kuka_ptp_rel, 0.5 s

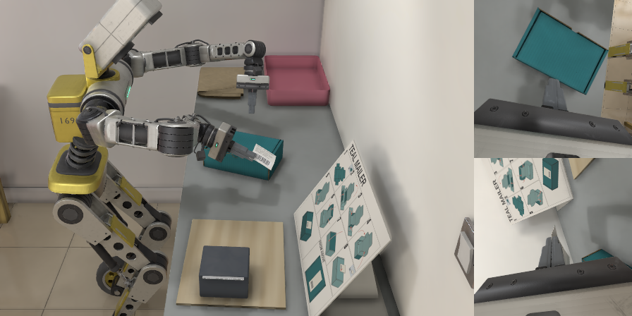R joints 105 39 -119 131 22 -99 29, 492 -196 153, 89 -31 -34, -31 13 -94, 0. L joints 85 31 -68 76 101 -92 128, 516 95 161, -6 -42 -91, -99 15 0, 0. Torso joints 330. Base. Camera 380 -1558 1001, 4 85 -53, 100 -5 0

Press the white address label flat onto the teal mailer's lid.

R: PTP_REL {A1 2.96, A2 -29.33, A3 6.08, A4 -14.86, A5 25.63, A6 -6.81, A7 10.88}
L: PTP_REL {A1 -0.15, A2 -0.29, A3 -0.13, A4 0.09, A5 -0.19, A6 0.28, A7 0.27}
SET_torso({t1 1.4})
